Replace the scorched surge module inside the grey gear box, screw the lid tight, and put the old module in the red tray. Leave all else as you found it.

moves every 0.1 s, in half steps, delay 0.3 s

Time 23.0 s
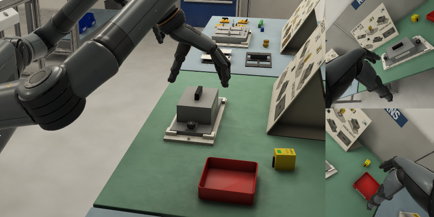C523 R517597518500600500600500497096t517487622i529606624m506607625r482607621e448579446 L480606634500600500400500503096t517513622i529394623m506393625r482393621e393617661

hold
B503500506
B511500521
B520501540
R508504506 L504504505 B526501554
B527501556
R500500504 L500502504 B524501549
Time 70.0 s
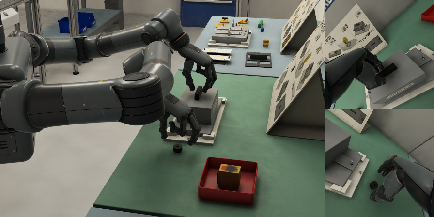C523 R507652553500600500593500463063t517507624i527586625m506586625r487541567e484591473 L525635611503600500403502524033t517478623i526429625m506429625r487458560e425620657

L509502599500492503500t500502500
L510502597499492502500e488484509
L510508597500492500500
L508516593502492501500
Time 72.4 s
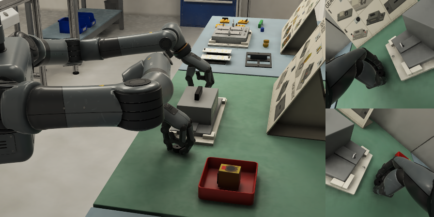C523 R506660552500600501593500464020t516527624i525564625m506563625r487541567e485594473 L529659658500600500401500511021t516473624i525436625m506436625r487459566e417624659

R500452500t502519494m500490496r500500497 L501450498t503477492m500510496r500500497
R502426507t502517495i499489497m500491497r500500497 L501426488t502480494i499513496r500500497
R508420519t502515496i499491497r500500497 L500418474t502485496i499511497m500507498
R523440549t502512497i499492498m500493498r500500497 L505438445t502486496i499510497r500500497
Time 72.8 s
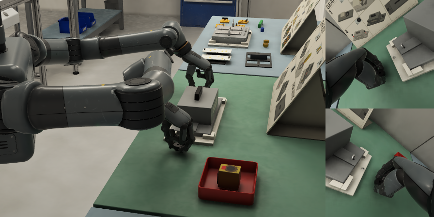C523 R507655552500600500593500464016t516529623i525562625m506561624r487541563e484592473 L530654658500600500401500511016t517470623i525436624m506439624r487459563e417623659

R534466576t501509498i500494498m500494498 L510468419t501487497i499509498m500506498
R538486578t501507499i500496499m500496499r500501497 L510488419t501488497i499508498m500505498r500499497e518496494
R532496566t500505499i500497499m500497499 L507496429
R521502547t500504499m500498499r500501499 L503502444r500499498
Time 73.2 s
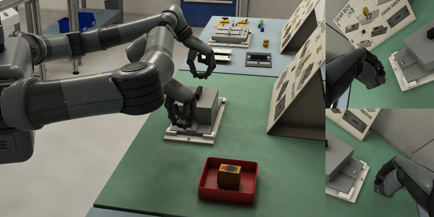C523 R512642564500600500593500464017t517527623i525562625m506560625r487541559e485587482 L531641644500600500401500511017t517471623i525437625m506439624r487459560e421619659

R515508532t500503499i500498499r500500502 L502508458t501489497i499507498m500504498r500499498
R509508517t500502499r500500503 L502506478t501492498i500505498m500503499
Rt501505499r500500503 Lt501495499i500504499m500502500
R500500500t501509498i500497499m500497499
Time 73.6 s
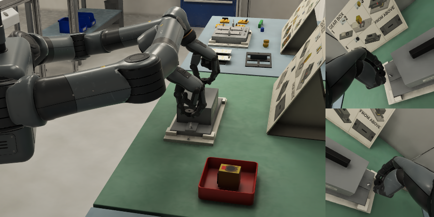C523 R517643573500600500593500464018t516526624i525561625m506560625r487542558e485588494 L532642634500600500401500511017t516472623i525437625m506439624r487458557e424620657

Rt501514497i500495499m500495498r500500499 Lt501493499i500505499m500503499r500500501
R500502500t501517495i499492498m500493497r500501498 L500502500
R502518501t501516496r500501497 L498516499t500494499m500502499
R503530502t501513497 L497528498t500495499i500504499m500501499
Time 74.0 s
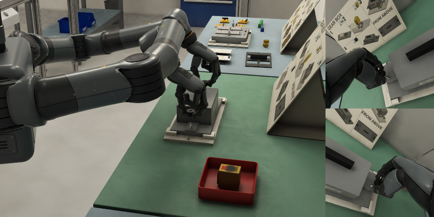C523 R517643574500600500593500464018t516527623i525562624m506560625r487542560e485588494 L532642633500600500401500511018t517472623i525437625m506438625r486458556e424620657

R502526501t501511497i500493498m500494497r500500498 L497526500r500500501
R501518498t501510498i500494498m500495498 L502516501t500496499i500503499
R500512497t501508499i500496499m500496499 L502510501r500501502
R500508497t501507499 L502508501t501495499
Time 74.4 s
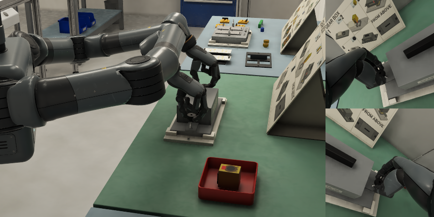C523 R518648575500600500593500464017t516527623i525561625m506560624r486543557e485590495 L531647633500600500401500511018t516473624i525437625m506438624r487458557e423622657

R501508498t501507499i500497499m500497499 L500508500t501493499i500504499
R500506500t501505499r500500501 L500508500t501491498i500505499m500503499r500499499
R500504500t501504499i500498499m500498499r500500502 Lr500499498
Rt501503499i500498500r500499503 Lt501492498
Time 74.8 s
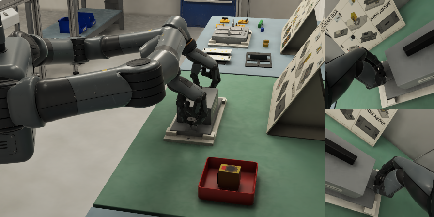C523 R518650574500600500593500464018t516526624i525561625m506560625r486542557e485591495 L532649633500600500401500511018t516473624i525437625m506438624r487459559e423623657

Rt500503499r500499503 Lt501493498
Rt500505499r500499503 Lt501494498m500502499
Rr500500501 L500500500t500496499i500504499m500501500
R500506500t500502500i500499500m500499500r500500499 L500506500t500498500i500501500
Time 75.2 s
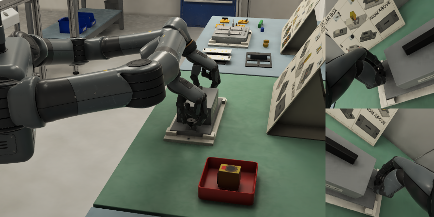C523 R518651574500600500593500464019t516526624i525561625m506560625r487541560e485591495 L532649633500600500401500511018t516472623i525437625m506438624r487458557e423623657

R500510500t500499500i500501500m500501500 L498512499t500500501i500499500m500499500
R500510500t500498500i500502500 L498510499t500501500i500498500m500499500
Rt500498500i500503500m500502500 L500504500t500501500i500498500m500498500
Rt501498500i500503500m500503500 Lt500502500i500497500m500497500
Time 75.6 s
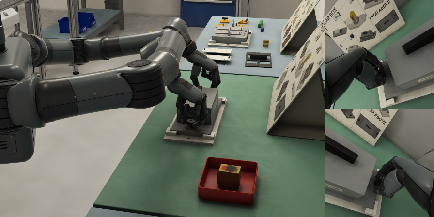C523 R518652574500600500593500464020t516525624i525562625m506560625r487541560e485592495 L532651633500600500401500511020t516473624i525436625m506438625r487458557e422624657

R501500496t501495500i501507500m500508500r500500501 L503498502t500505500i501493500m500493500r500501502
R502498478t500490500i501512500m500514500r500499504 L514496514t501510500i501489500m500488500r500501505
R505496461t500486500i502516500m500518500r500499505 L527496527t501515500i501485500m500484500r500501505
R517498460t500484500i502518500m500519500r500499505 L534498524t501517500i502484500m500482500r500501506
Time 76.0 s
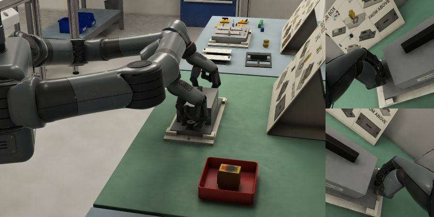C523 R518652574500600500593500464026t517522624i525566625m506564625r487541559e485592495 L532651634500600500401500511025t516475624i525432625m506434625r487458558e422624657

R525500469t500488500i501514500m500514500 L537500514t500513500i501487500m500486500r500501505
R531500481t500494500r500500502 L536502503
R531498494t500499500 L533500493
R513498510r500500501 L526500483
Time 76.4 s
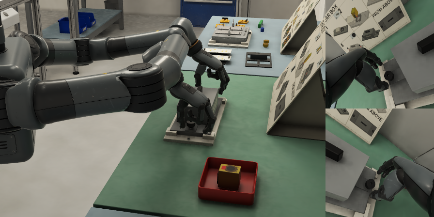C523 R521652566500600500593500464064t517506624i527586625m506586625r487540565e485591487 L539651638500600500401500512062t517493624i527414625m506414625r487460565e428623654

R493500525 L521500476
R489500530 L515500474
R495498529 L510498472t503499500i500500499
R507500526t506500500 L500500472t506499500
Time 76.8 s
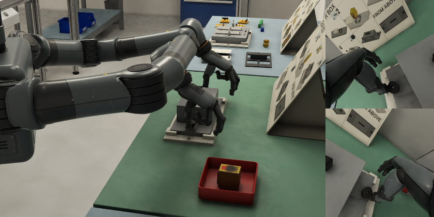C523 R524652568500600500593500464066t514506624i527589625m506588625r487540566e485591489 L545651635500600500401500512069t514497624i527411625m506411625r487460566e434623650

R518500519t507502500 L488502473t507501500
R524498509t507505501 L478502480t507504500
R528498500t505507501 L472502490t505507500
R529498490t503509501 L472502503t502509500
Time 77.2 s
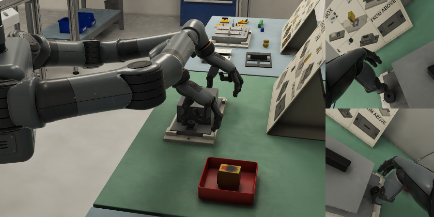C523 R525652573499600500593500464074t516499623i527589625m506588625r487540566e485592495 L545651630500600500401500512062t517490624i527411624m506411625r487460566e435623649

R525500481t500511501e502510484 L473502512t499510500
R518500474t497512500e503508477 L479502519t496510499
R506502469t495510500 L487502526t494508499
R492502471t491506500 L498500529t493505499
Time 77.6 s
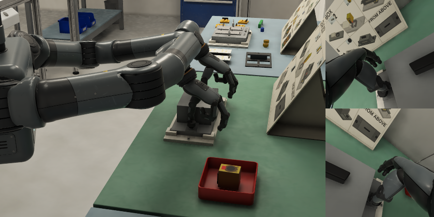C523 R530652572500600501593500463069t525503624i527589625m506588625r487540566e485593495 L540651630500600500401500511066t524494624i527411624m506411625r487460566e431624652

R483500479t493501500 L507498526t492500499
R479502491t494497500 L518498519t493497500
R476502501t497495500 L527500511t493494500
R475502509t499492500 L528500500t496493500
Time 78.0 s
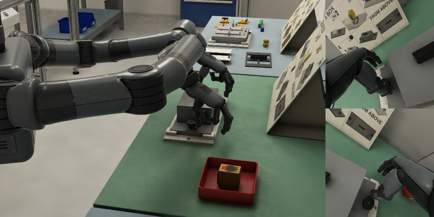C523 R528652567500600500593500464060t517512624i527589625m506588625r487540566e486593489 L540651635500600500401500511075t518503623i527411624m506411625r487460566e430624653

R479500517t500491500 L526500490t499492500
R486500524t502491500 L519498482t503492501
R493500528t504491500 L511498476t505494501
R506498525t506494500 L500500474t506496501
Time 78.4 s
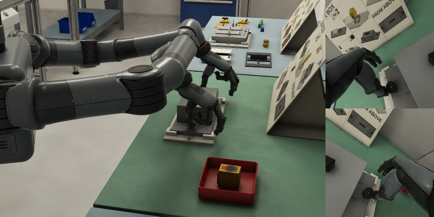C523 R524652568500600500593500464064t512508624i527589625m506588625r487540566e486592489 L546651634500600500401500512070t510498622i527411624m506411625r487460566e434623650

R517498521t506498500 L489502476t507499501
R524498511t506501500 L479502481t506502501
R527498501t505505500 L473502489t506506500
R529498490t503507500 L470502502t503508500
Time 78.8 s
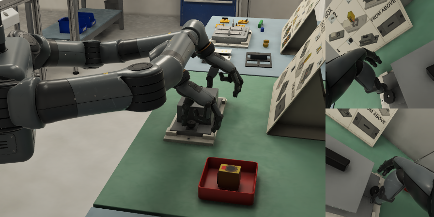C523 R525652573500600500593500464075t515497623i527589625m506588625r487540566e485593494 L546651630500600500401500512061t514489623i527411624m506411625r487460566e436624649

R528498481t500508500 L473502512t501510500
R518500474t496509500 L479502519t497512499
R506500469t495507500 L486502527t495511499e483490515
R495500471 L496502530t493509499
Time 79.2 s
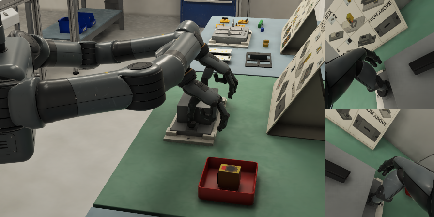C523 R530652573500600500593500464072t525500623i527589625m506588625r487540566e485593495 L541651629501600500401501512062t523489624i527411624m506411625r487460566e431625652

R483502476t491501501 L509500527t492504499
R474502487t490498500 L519498518t492499500
R471504498t490494500 L525498510t492496500
R473504509t493492500 L527498501t495493500
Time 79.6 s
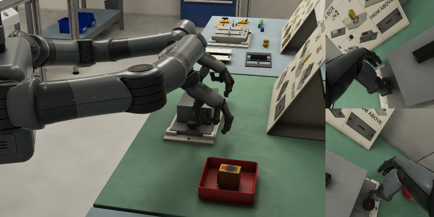C523 R530652567500600501593500463060t522512623i527589625m506589625r487540566e486592489 L540651634500600500401500511075t520503623i527411624m506411625r487460566e430623653

R478502518t497490500 L526500490t499491501
R487500523t500492500 L519500482t502491501
R496500525t503494500 L510500475t504492501
R505500522t505496500 L498500473t506493501
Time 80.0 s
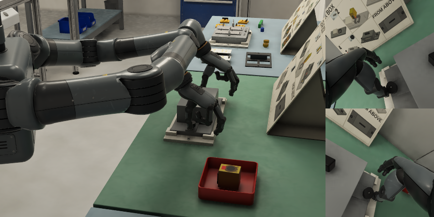C523 R524652569500600500593500464066t510506623i527589625m506589625r487540566e486592490 L546651635500600500401500512072t510500623i527411624m506411625r487460566e434623650

R515498517t507499500 L490502474t508497501
R523498510t507502500 L478502483t508502500
R527498501t507505501 L472502490t506505500
R530498491t505508501 L472502503t504508500
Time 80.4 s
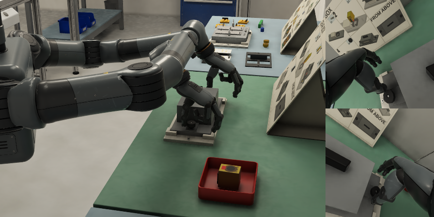C523 R525653573500600500593500464075t512497623i527589625m506589625r487540566e485593494 L546651630500600500401500512061t513489623i527411624m506411625r487460566e435623649

R529500480t501509500 L474504510t501511500
R520500472t498511500 L479502519t497512500
R508500468t495511500 L487502526t495511499
R494502469t491507500 L498500529t493509499
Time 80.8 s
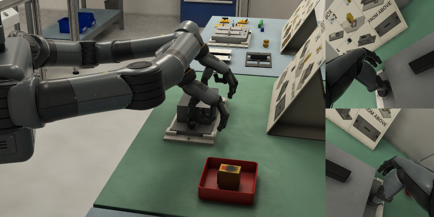C523 R530652572500600501593500463072t525500623i527589625m506589625r487540566e485593495 L540651630500600500401500511063t524491624i527411624m506411625r487460566e431624652

R483502476t492501500 L508500529t492504499
R476502489t492498500 L518500522t491499500
R473504499t494495500 L524500511t492495500
R475502509t497494500 L528498500t494493500
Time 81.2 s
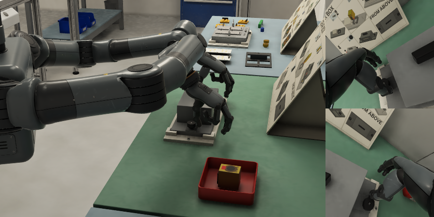C523 R529652567500600501593500463060t519512623i527589625m506589625r487540566e486592489 L540651634500600500401500511075t521503623i527411624m506411625r487460566e430624653

R479502517t500492500 L527500488t498492500
R485500522t502491500 L519498482t502492501
R495500526t504491500 L510500477t505493501
R506500525t506494501 L500500474t507495501
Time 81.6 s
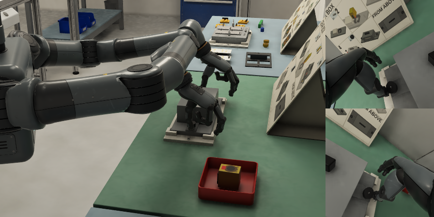C523 R524652568500600500593500464062t511510623i527589625m506589625r487540566e486592490 L545651635500600500401500512072t510500622i527411624m506411625r487460566e434623650

R515500520t507497501 L490502474t508498501
R524498509t506501501 L479502481t507502501
R527498501t505505501 L472502490t506505500
R527500491t504509501 L470502502t503508500
